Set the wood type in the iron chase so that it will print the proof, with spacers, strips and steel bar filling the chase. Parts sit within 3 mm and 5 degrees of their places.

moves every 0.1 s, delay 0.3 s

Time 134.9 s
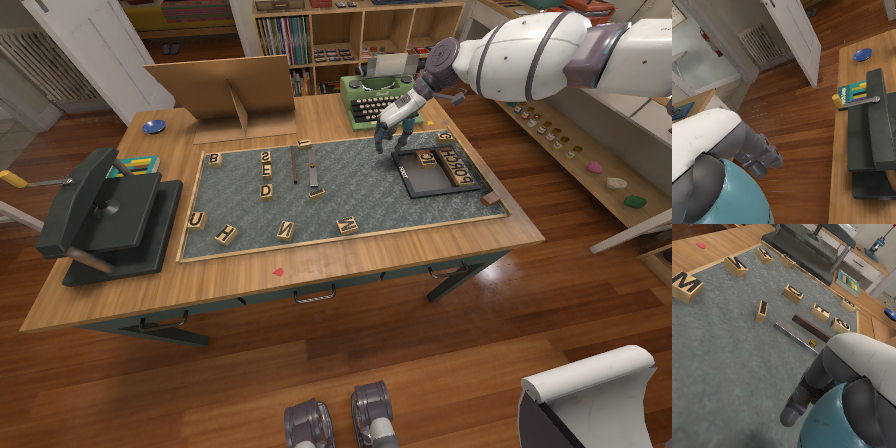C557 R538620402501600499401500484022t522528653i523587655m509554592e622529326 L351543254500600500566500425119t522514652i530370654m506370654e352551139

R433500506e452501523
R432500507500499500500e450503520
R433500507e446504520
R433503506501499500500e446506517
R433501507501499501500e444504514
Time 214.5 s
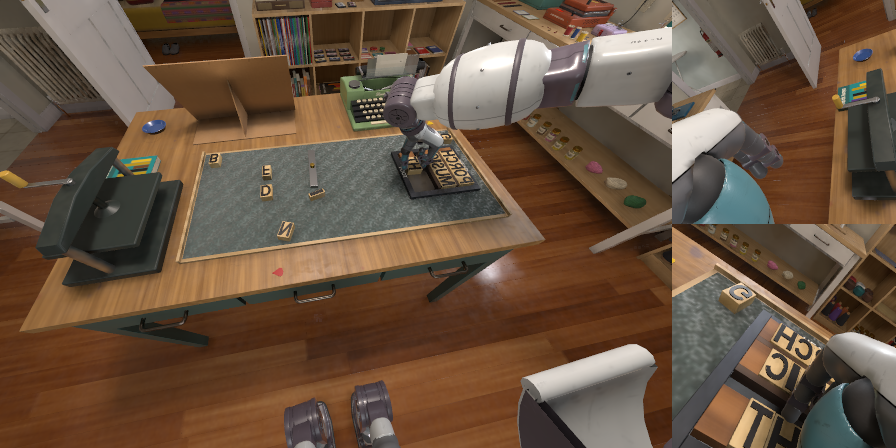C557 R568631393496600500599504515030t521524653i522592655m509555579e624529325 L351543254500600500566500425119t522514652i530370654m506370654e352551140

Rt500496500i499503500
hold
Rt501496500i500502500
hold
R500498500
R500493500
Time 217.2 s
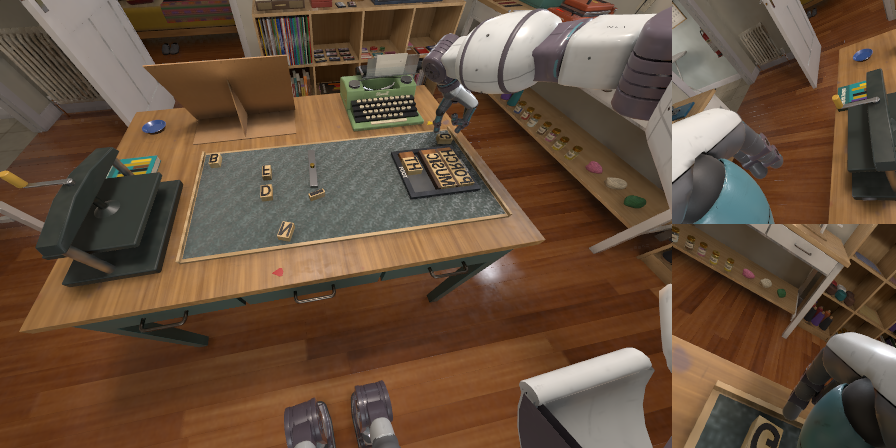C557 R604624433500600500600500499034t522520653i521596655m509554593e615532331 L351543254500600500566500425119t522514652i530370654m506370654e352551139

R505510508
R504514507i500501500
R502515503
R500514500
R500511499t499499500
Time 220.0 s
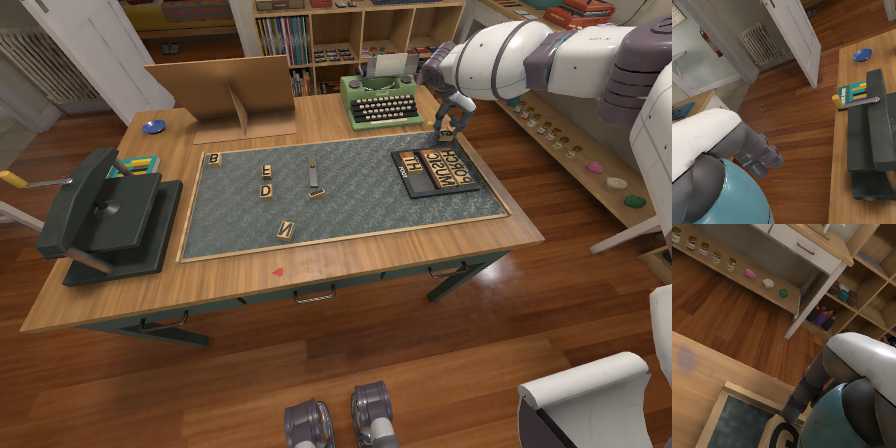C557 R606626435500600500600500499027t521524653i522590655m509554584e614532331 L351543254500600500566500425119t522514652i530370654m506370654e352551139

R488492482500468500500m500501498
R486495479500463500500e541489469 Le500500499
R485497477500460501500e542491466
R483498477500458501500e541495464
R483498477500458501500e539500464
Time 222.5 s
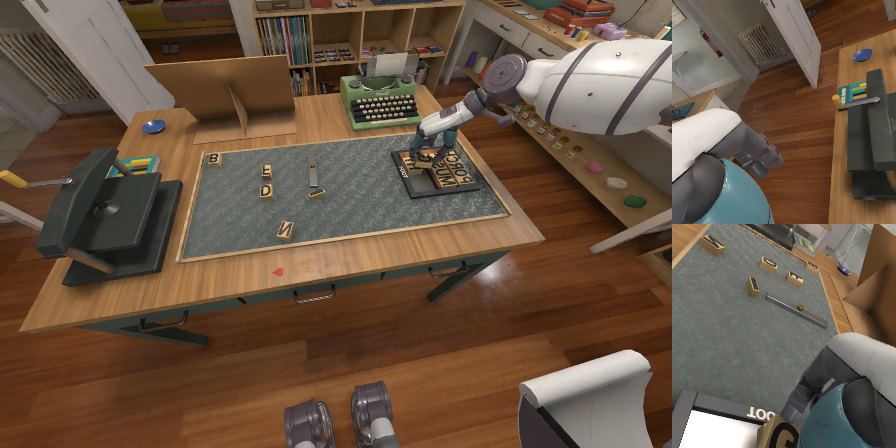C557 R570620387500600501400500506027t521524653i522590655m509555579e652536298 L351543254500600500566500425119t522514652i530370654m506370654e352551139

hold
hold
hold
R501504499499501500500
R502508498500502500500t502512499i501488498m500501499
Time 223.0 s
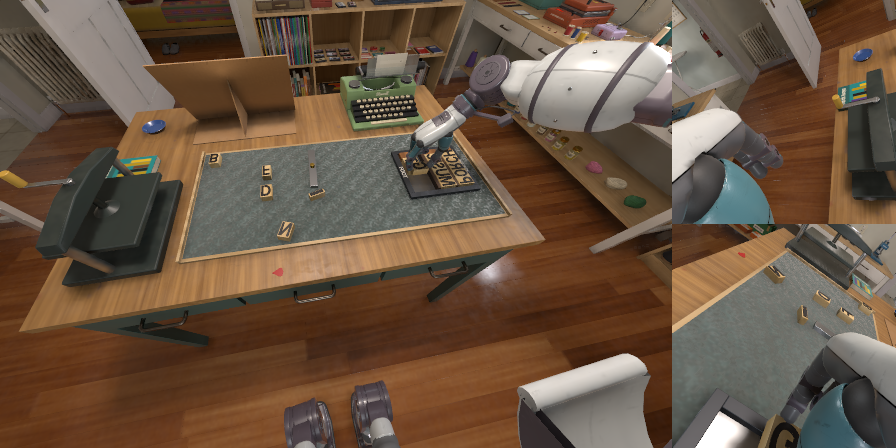C557 R568622384500600500401500484027t521524653i522590655m509555579e649536301 L351543254500600500566500425119t522514652i530370654m506370654e352551139

R502514498500502500500
R502516499
R501515501500500501500
R501511503500500503500
R500508503
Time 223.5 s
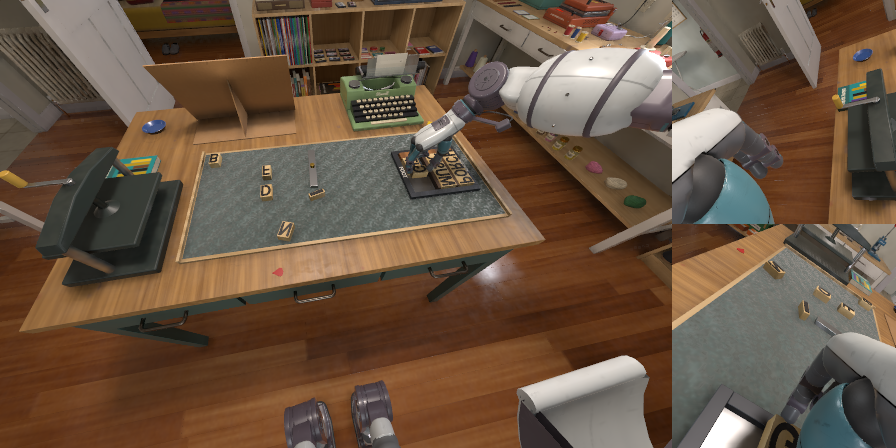C557 R568627383500600500401500486028t522524654i522590655m509556578e649538301 L351543254500600500566500425119t522514652i530370654m506370654e352551139

R501506502500500502500
hold
hold
hold
Rt500509498i501491498
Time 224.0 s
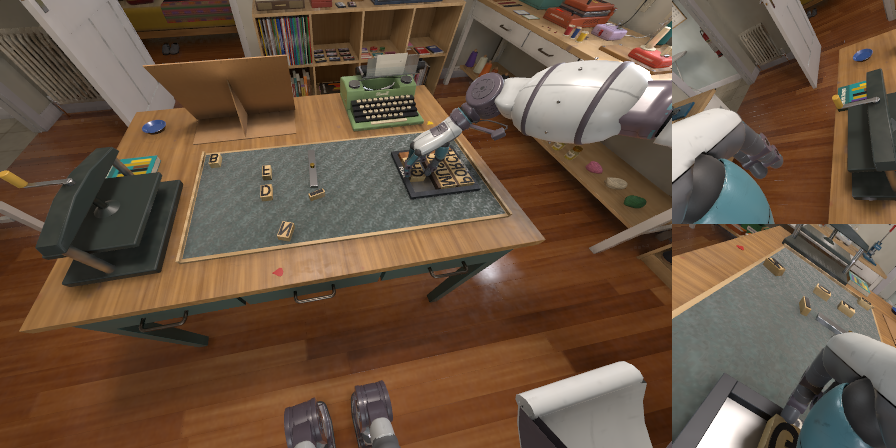C557 R568631384496600500401496486028t522525654i522590655m509556578e649540302 L351543254500600500566500425119t522514652i530370654m506370654e352551139

Rt500503500i500497500
Rt500499500i500501500
hold
Ri500501500
Rt500499500i500501500
Rt500497500i499503500
Rt500495500i499505500
Rt500497500i499505500
Ri499505500
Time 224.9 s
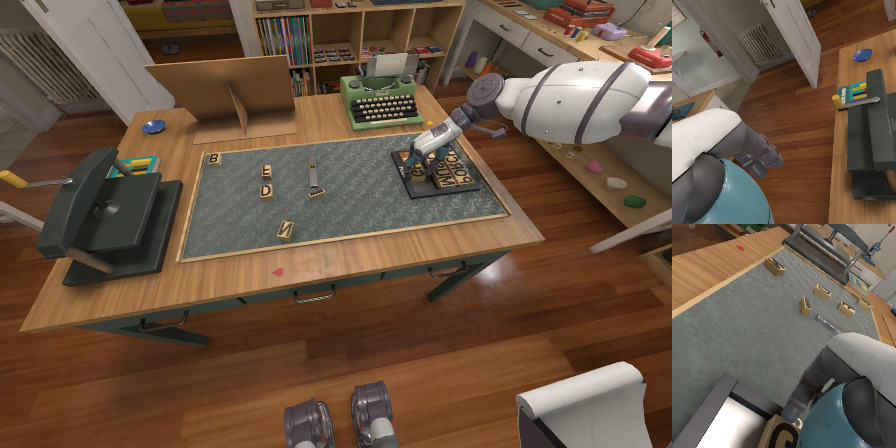C557 R569631384496600500401496486031t522522654i522591655m509556578e649540302 L351543254500600500566500425119t522514652i530370654m506370654e352551139

R500500500i500503500
R500496500
R500491500i500499500
R500485501500500498500i500498500
R498482500500500496500t500501500m500499505e499489502
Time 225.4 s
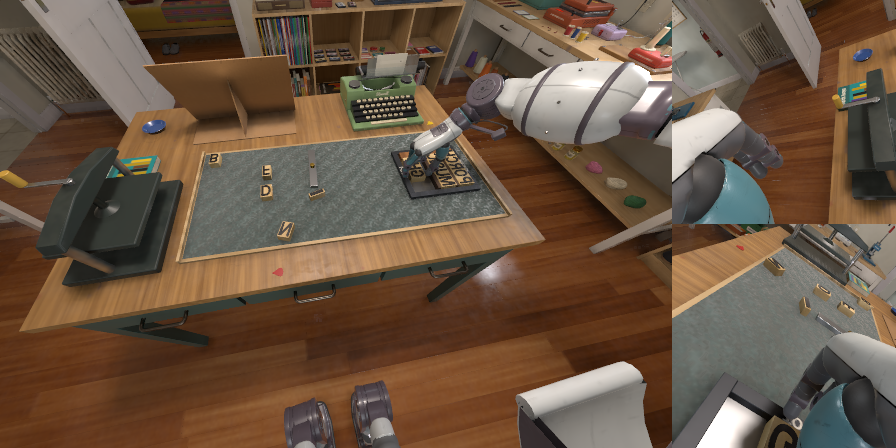C557 R568631384497600500401497486037t522520654i521598655m509556578e649540302 L351543254500600500566500425119t522514652i530370654m506370654e352551139

R489481498500499497500m500499507e498489503
R479485495500498499500i500499500m500500507e496492505
R467489493500497500500m500500508e490496512
R457492492500496500500t499501500m500500507e486496516
R446495489500494500500m500499506e481497521
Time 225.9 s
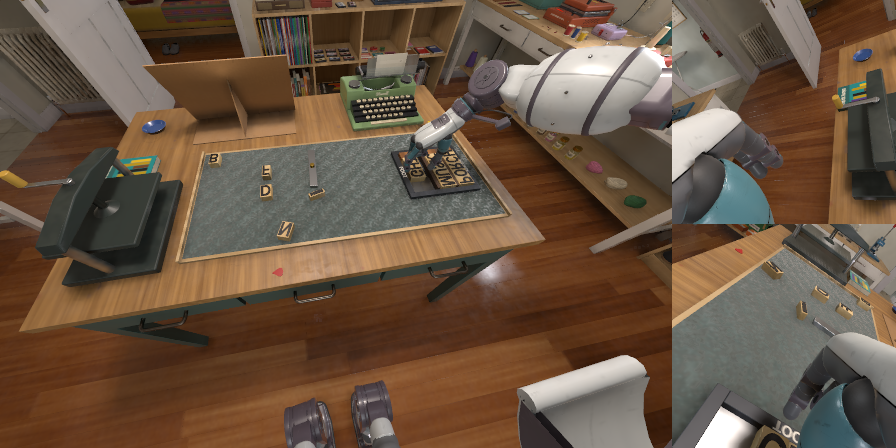C557 R566623384500600500401500485036t522520654i521596655m509555584e648536302 L351543254500600500566500425119t522514652i530370654m506370654e352551140

R441497487500493500500e476498525
R437498487500493500500e474498526
R437499487500494500500e471499527
R438501486500494500500e466500529
R438499487500493501500e464499528
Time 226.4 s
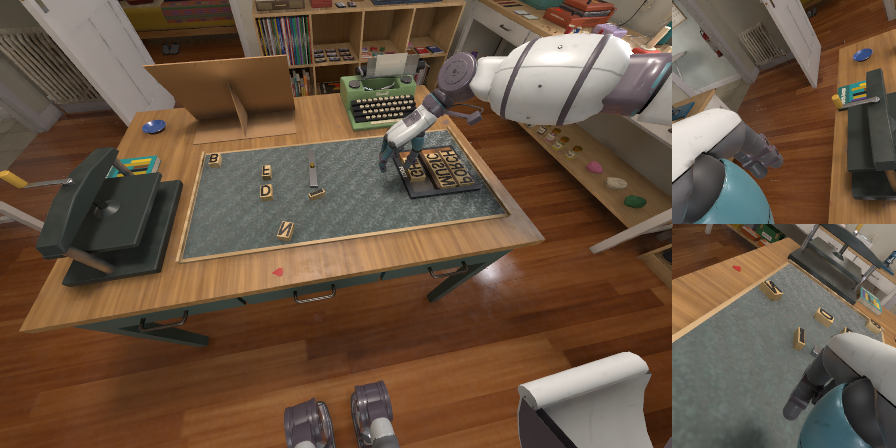C557 R541620379500600500403500476034t521520654i521595655m509554592e638535313 L351543254500600500566500425119t522514652i530370654m506370654e352551139

R438501487500493501500e461500528
R439502487500493501500e461502526
R443503488500494501500e461502524
R450505489500495501500e463503521
R462507492500496501500
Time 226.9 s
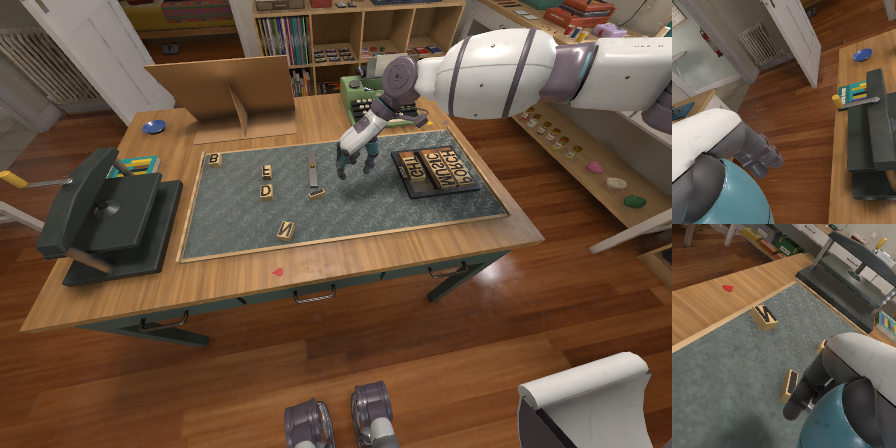C557 R509620373501600500406501465034t521520654i521595655m509554593e619534328 L351543254500600500566500425119t522514652i530370654m506370654e352551139

R473508494
R486507497500499500500
hold
R500500500
hold
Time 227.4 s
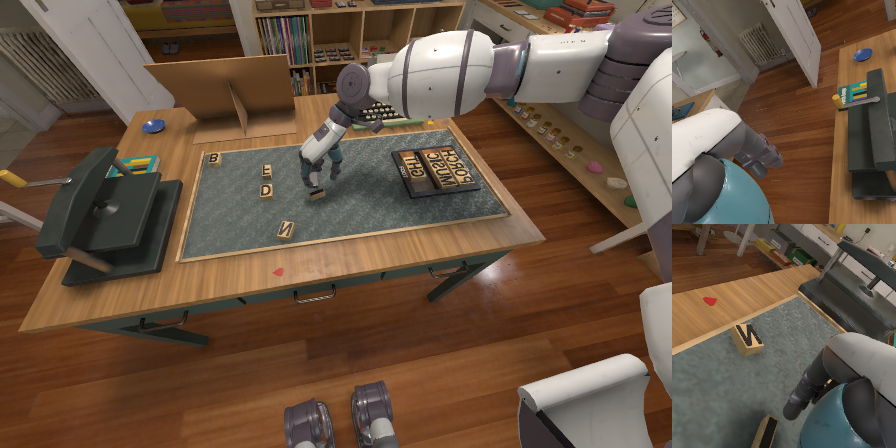C557 R489623368500600499409500459034t521520654i521595655m509554593e606536335 L351543254500600500566500425119t522514652i530370654m506370654e352551139

hold
R498506495500499501500t500497500i500503500
R497512490
R498516491500499500500
R499515497e497504501
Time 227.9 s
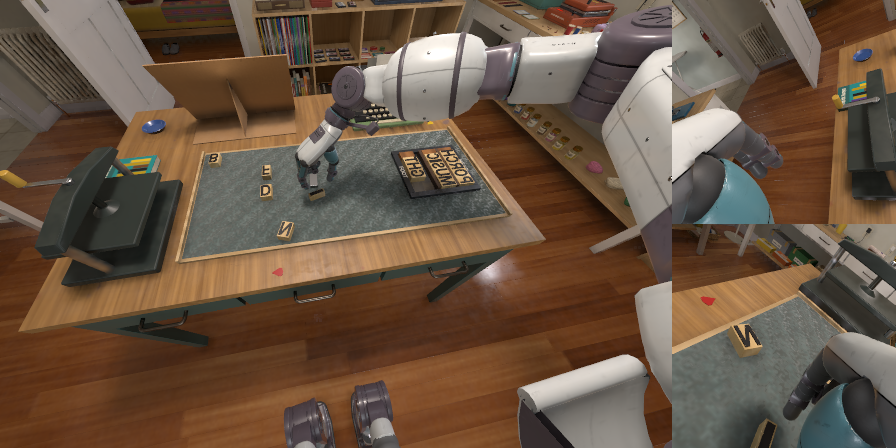C557 R488623368500600500409500458034t521520654i521595655m509554593e606537335 L351543254500600500566500425119t522514652i530370654m506370654e352551140

R499513500e497503501
R500511501
R500507500
hold
hold
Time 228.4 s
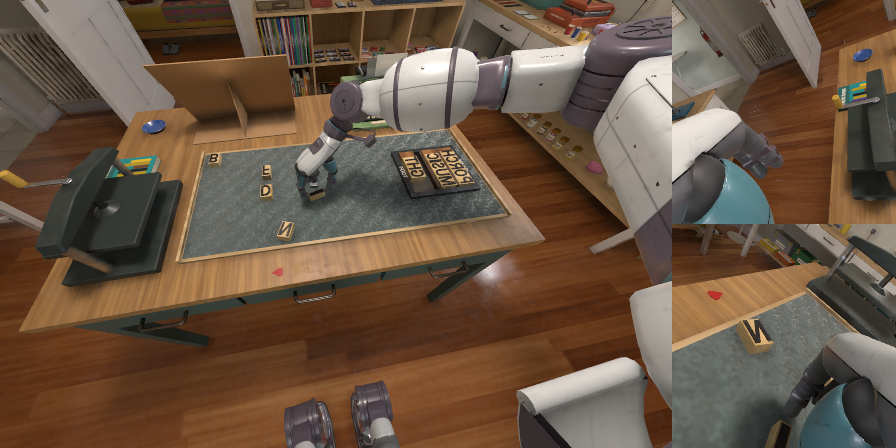C557 R487630365500600500410500457038t521518654i521598655m509554593e604540336 L351543254500600500566500425119t522514652i530370654m506370654e352551139

hold
Rt500505500i500496500
Rt500506500i500495500
Ri500495500
Rt501505500i501494500
Rt500505500i501494500
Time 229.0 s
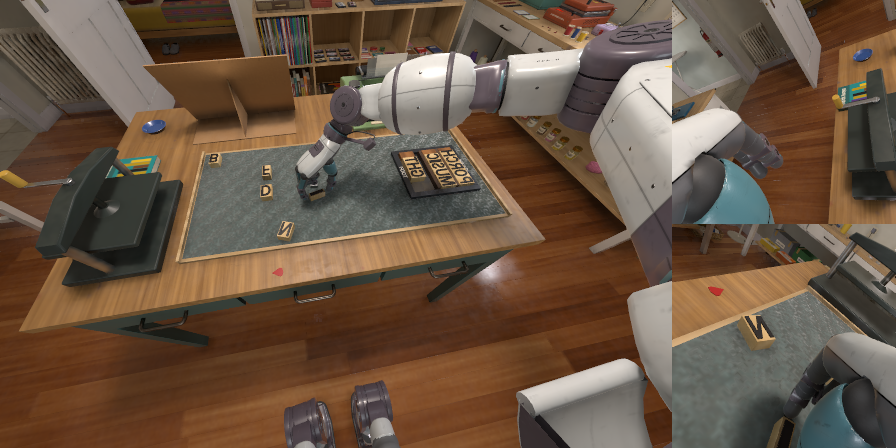C557 R487632365500600500410500457035t521520654i521596655m509554593e604540336 L351543254500600500566500425119t522514652i530370654m506370654e352551139

Rt500500499i500498500
Rt500504499i500496499m500500499
Rt501509498i501491498m500500496
Rt501513498i502488498
Rm500500496
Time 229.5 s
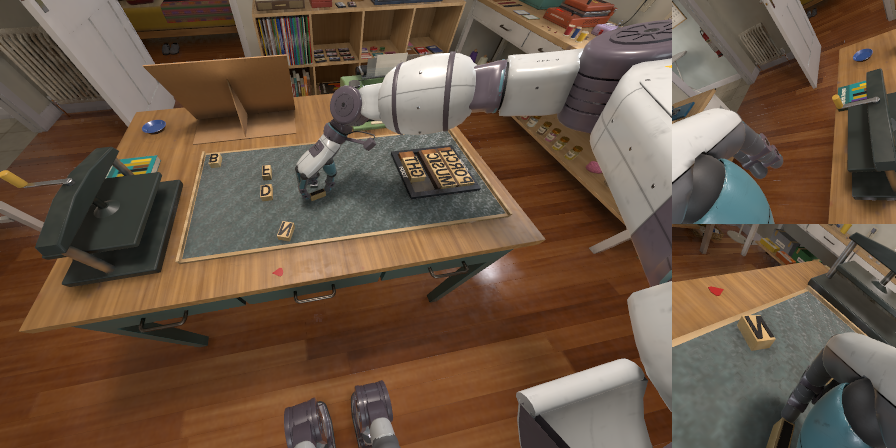C557 R487632365500600500410500457029t521524654i522592655m509554593e604540336 L351543254500600500566500425119t522514652i530370654m506370654e352551139

R500498500m500500496
R500495500m500500496
R500488500m500500496
R500481500
R505477501m500500496e507486497
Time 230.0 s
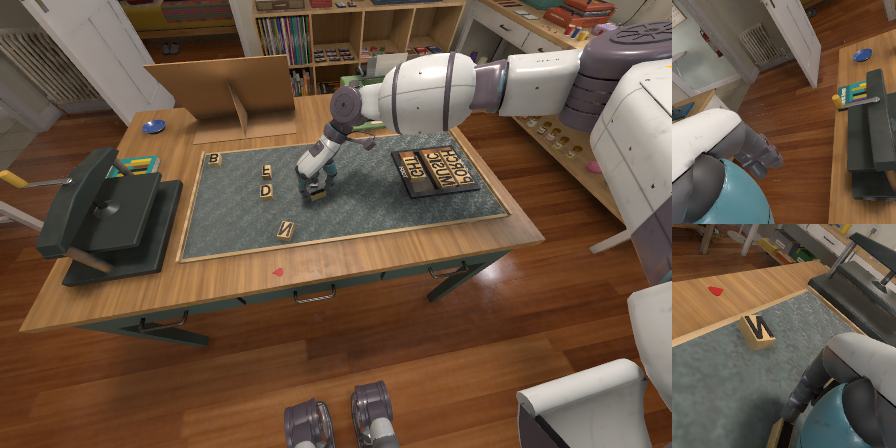C557 R487631365500600500410500457027t521525653i522590655m509554586e605540336 L351543254500600500566500425119t522514652i530370654m506370654e352551139

R515478502500501500500
R528483504500503500500m500500497
R540488506500504500500t501512498m500501498e533494483
R550491508500505500500e539494478
R558495509500506500500e542497474
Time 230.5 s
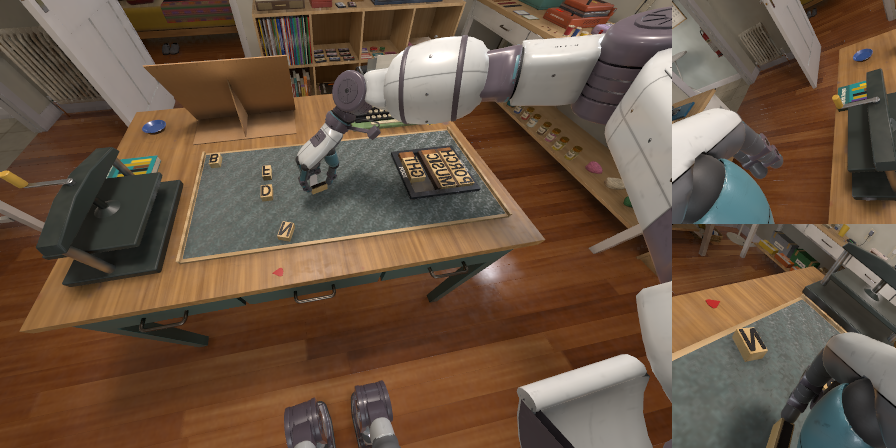C557 R491622366500600500409500458027t521525653i522590655m509554581e611535333 L351543254500600500566500425119t522514652i530370654m506370654e352551139

R563497510500507500500e545499469
R564499510499507500500e541501469
R564499509499506500500e539501468
R564501510499506499500e534502469
R564501510500506499500e532502469
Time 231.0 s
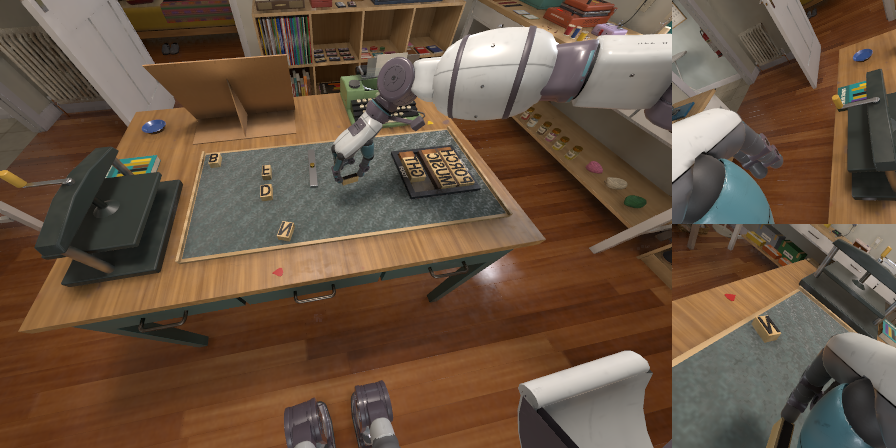C557 R518618370499600501405500468027t521525653i522590655m509555579e632534319 L351543254500600500566500425119t522514652i530370654m506370654e352551139

R563501511500507499500e530500468
R561505508500506499500e526504471
R555502509500506500500e520501476
R545506507499504499500
R534508506500504499500
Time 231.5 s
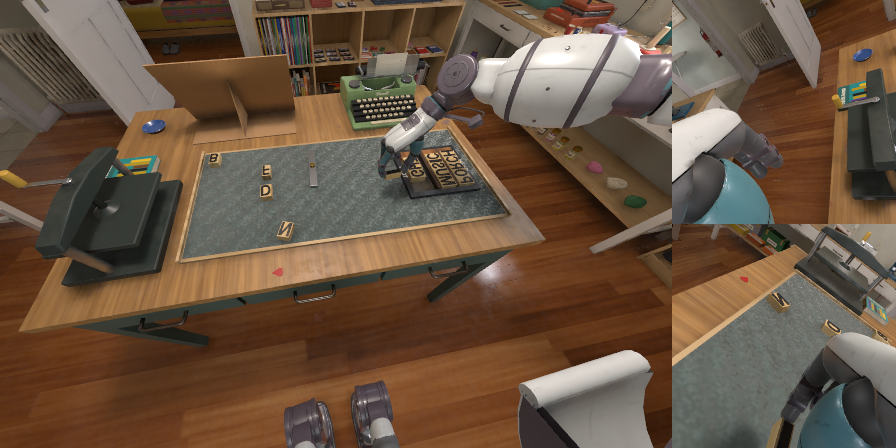C557 R551619374500600500402500479027t521525653i522590655m509555579e648535302 L351543254500600500566500425119t522514652i530370654m506370654e352551139

R521509504
R510505502
hold
hold
hold
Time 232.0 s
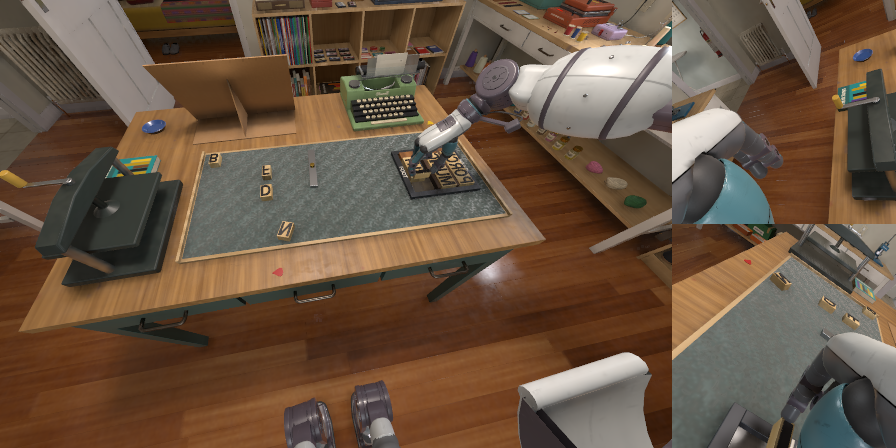C557 R569622377500600500401500485027t521525653i522590655m509555579e653536296 L351543254500600500566500425119t522514652i530370654m506370654e352551139

R499504499500501500500
R499508499500502500500
R499513499
R499515501
R500515501500500502500
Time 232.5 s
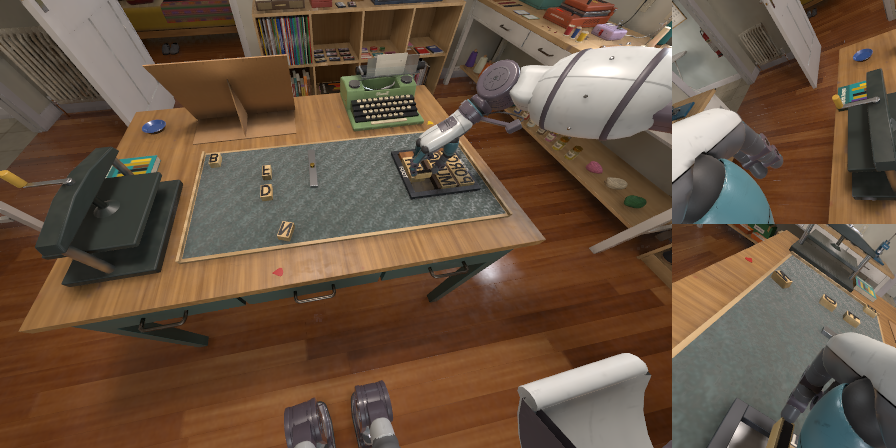C557 R569623377500600500401500486027t521525653i522590655m509555579e653537296 L351543254500600500566500425119t522514652i530370654m506370654e352551139

R501512502500500503500
R501508503500500503500e497501504
R500505503
R500502502500500501500
R500502500t502512498i501488498m500501499
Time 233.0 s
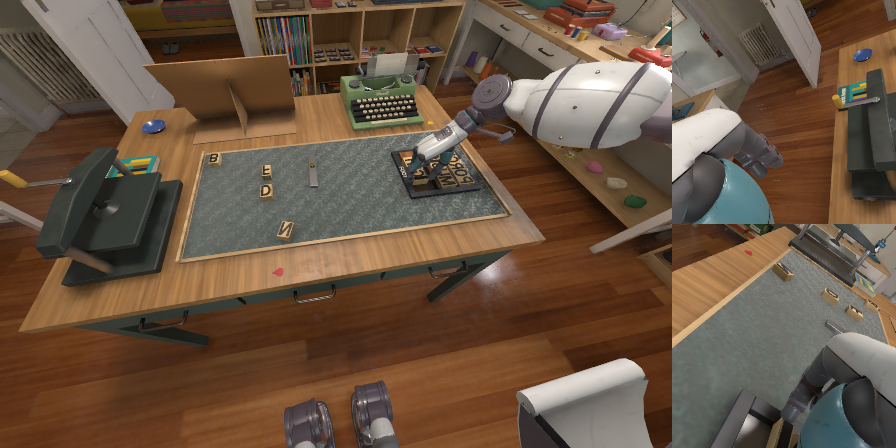C557 R569630378497600500401497487027t521525653i522590655m509555579e652539297 L351543254500600500566500425119t522514652i530370654m506370654e352551139

hold
hold
Rt501509499i501491499
Rt500503500i500497500
Rt499500500i500501500
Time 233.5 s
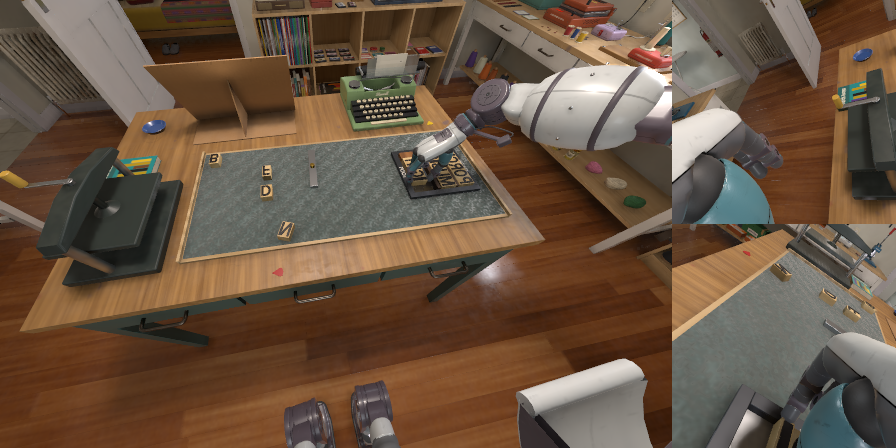C557 R569631378496600500401496487028t522525653i522590655m509556579e652539298 L351543254500600500566500425119t522514652i530370654m506370654e352551139

Rt500499500
Ri500501500
Rt500499500i500501500
Rt500498500i500503500
Rt500497500
Rt500498500i500503500
hold
R500499500i500502500
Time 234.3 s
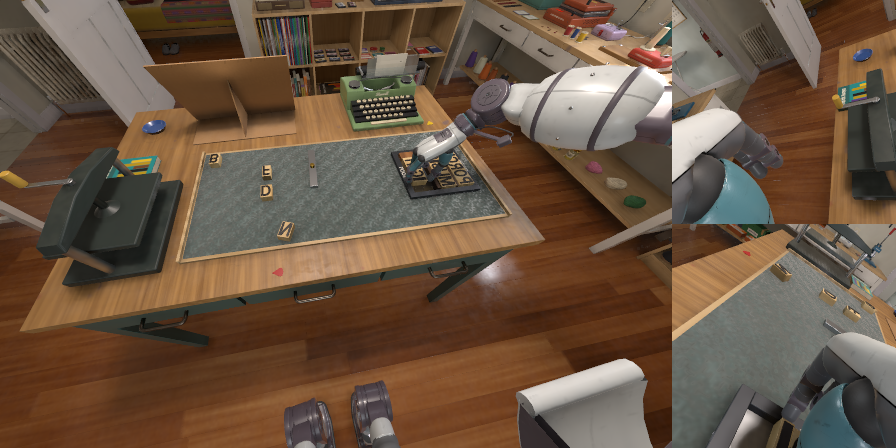C557 R569631378496600500401496487032t522522653i522593655m509556578e652539298 L351543254500600500566500425119t522514652i530370654m506370654e352551139

R500496500
R500491500m500499503
R500485500500500498500i500499500m500499507
R498481499500500496500m500500507
R490483496500497497500m500500507
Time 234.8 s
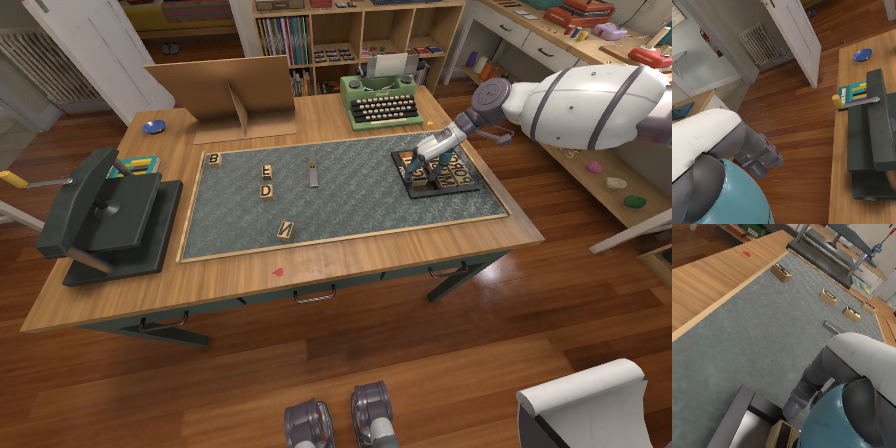C557 R569629378496600500401496487035t522521653i522596655m509556579e652539297 L351543254500600500566500425119t522514652i530370654m506370654e352551139

R480487492500493499500m500500507
R467492487500489499500m500499506e490496513
R456495482500485500500e484495520
R447497478500482500500e478496526
R441497475500480500500m500500501e472498531
